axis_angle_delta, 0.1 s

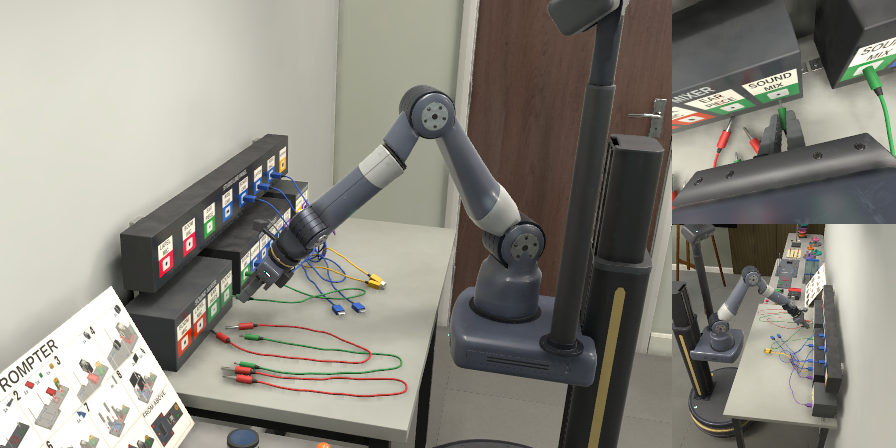R 617 209 52, 64 1 -77, 2 -100 0, 10. Base. Camera 92 1609 758, 21 -92 -34, -97 -24 3

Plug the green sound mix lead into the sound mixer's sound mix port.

position: 0.2 -0.1 0.0; rotation: 0.07 1.00 0.00 0.3; gripper: 0.0
base: 0.0 0.0 0.0
